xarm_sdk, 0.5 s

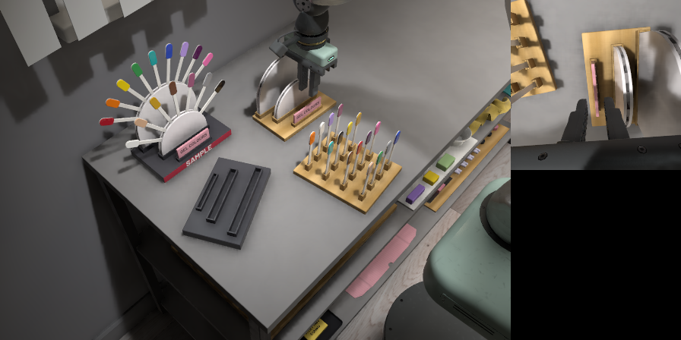R 541 59 100, 0 0 -100, 100 -5 0, 20. Camera 21 716 793, 48 -44 -76, -71 -70 -4
arm.set_servo_cartesian([541.5, 58.7, 99.9, -180.0, 0.1, 87.4])
arm.set_gripper_position(157)

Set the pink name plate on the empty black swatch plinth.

arm.set_servo_cartesian([541.9, 58.9, 43.4, -179.9, 0.1, 87.0])
